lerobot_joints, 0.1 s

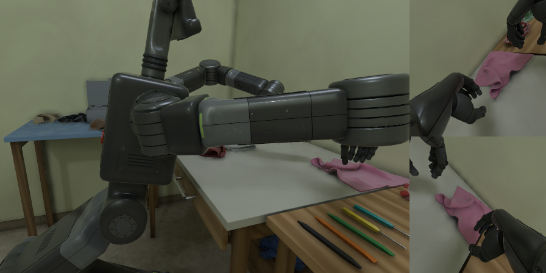R joints 113 36 -101 88 76 -54 40, 644 -123 899, 6 2 -100, 94 34 6, 31, tips 15 24 124, 21 70 125, 4 70 125, -13 70 121, -28 73 109. L joints 123 32 -116 93 70 -42 57, 640 89 906, 16 -6 -99, -93 33 -17, 26, tips 15 -27 124, 21 -67 125, 4 -68 125, -13 -67 122, -28 -69 110. Torso joints 171. Base. Camera 22 -654 1139, 27 93 -26, 96 -27 4
{"right_j1.pos": 113.1, "right_j2.pos": 36.0, "right_j3.pos": -100.6, "right_j4.pos": 88.2, "right_j5.pos": 75.5, "right_j6.pos": -53.6, "right_j7.pos": 39.8, "right_grip.pos": 33, "right_thumb_x.pos": 15.2, "right_thumb_y.pos": 23.6, "right_thumb_z.pos": 123.9, "right_index_x.pos": 21.0, "right_index_y.pos": 69.9, "right_index_z.pos": 125.3, "right_middle_x.pos": 4.1, "right_middle_y.pos": 70.1, "right_middle_z.pos": 125.0, "right_ring_x.pos": -12.6, "right_ring_y.pos": 70.3, "right_ring_z.pos": 121.5, "right_little_x.pos": -27.7, "right_little_y.pos": 72.6, "right_little_z.pos": 109.3, "left_j1.pos": 123.3, "left_j2.pos": 31.8, "left_j3.pos": -115.6, "left_j4.pos": 93.4, "left_j5.pos": 70.5, "left_j6.pos": -42.3, "left_j7.pos": 56.6, "left_grip.pos": 27, "left_thumb_x.pos": 15.3, "left_thumb_y.pos": -26.7, "left_thumb_z.pos": 124.2, "left_index_x.pos": 21.2, "left_index_y.pos": -67.4, "left_index_z.pos": 125.5, "left_middle_x.pos": 3.9, "left_middle_y.pos": -68.3, "left_middle_z.pos": 125.3, "left_ring_x.pos": -12.9, "left_ring_y.pos": -67.0, "left_ring_z.pos": 121.7, "left_little_x.pos": -28.0, "left_little_y.pos": -68.7, "left_little_z.pos": 109.6, "t1.pos": 171.5, "forward.pos": 0.0, "left.pos": 0.0, "turn_left.pos": 0.0}

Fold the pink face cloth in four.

{"right_j1.pos": 112.1, "right_j2.pos": 34.6, "right_j3.pos": -100.3, "right_j4.pos": 84.6, "right_j5.pos": 76.9, "right_j6.pos": -53.2, "right_j7.pos": 37.2, "right_grip.pos": 33, "right_thumb_x.pos": 15.4, "right_thumb_y.pos": 23.3, "right_thumb_z.pos": 123.9, "right_index_x.pos": 21.0, "right_index_y.pos": 70.1, "right_index_z.pos": 125.3, "right_middle_x.pos": 4.1, "right_middle_y.pos": 70.2, "right_middle_z.pos": 124.9, "right_ring_x.pos": -12.6, "right_ring_y.pos": 70.5, "right_ring_z.pos": 121.5, "right_little_x.pos": -27.6, "right_little_y.pos": 72.8, "right_little_z.pos": 109.3, "left_j1.pos": 120.8, "left_j2.pos": 28.4, "left_j3.pos": -115.3, "left_j4.pos": 86.1, "left_j5.pos": 68.9, "left_j6.pos": -39.6, "left_j7.pos": 56.0, "left_grip.pos": 21, "left_thumb_x.pos": 15.3, "left_thumb_y.pos": -31.7, "left_thumb_z.pos": 123.2, "left_index_x.pos": 21.2, "left_index_y.pos": -63.4, "left_index_z.pos": 124.5, "left_middle_x.pos": 3.9, "left_middle_y.pos": -66.3, "left_middle_z.pos": 124.3, "left_ring_x.pos": -12.9, "left_ring_y.pos": -66.0, "left_ring_z.pos": 121.7, "left_little_x.pos": -28.0, "left_little_y.pos": -67.7, "left_little_z.pos": 109.6, "t1.pos": 171.3, "forward.pos": 0.1, "left.pos": 0.1, "turn_left.pos": 0.0}
